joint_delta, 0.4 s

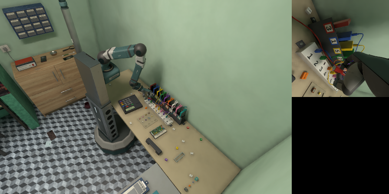R joints 61 63 135 -69 -52, 244 -366 128, -22 -57 -79, 93 -38 1, 2, tips 19 35 106, 19 60 107, 6 45 62. Torso joints 806. Base. Camera -541 -1028 1249, 51 46 -73, 68 -73 1

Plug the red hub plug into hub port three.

R508600420412393498t501510495i501491495m500500501 B500500500
